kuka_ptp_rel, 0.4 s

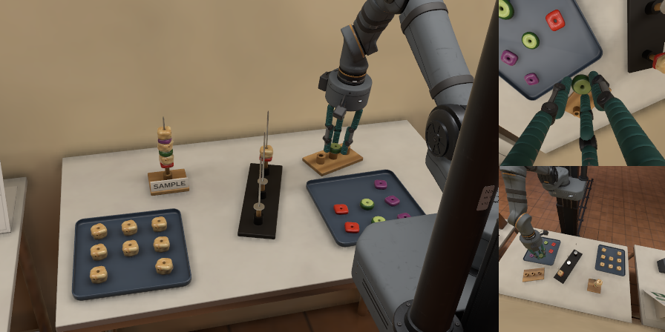R joints 8 -12 48 97 -6 34 -17, 645 10 135, 11 3 -99, -18 98 1, 33. Torso joints 905. Base. Camera -481 524 939, 79 -20 -58, -23 -97 2

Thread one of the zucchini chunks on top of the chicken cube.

PTP_REL {A1 -6.75, A2 0.96, A3 0.62, A4 -19.15, A5 -7.85, A6 21.79, A7 1.21}
GRIP(28.0)
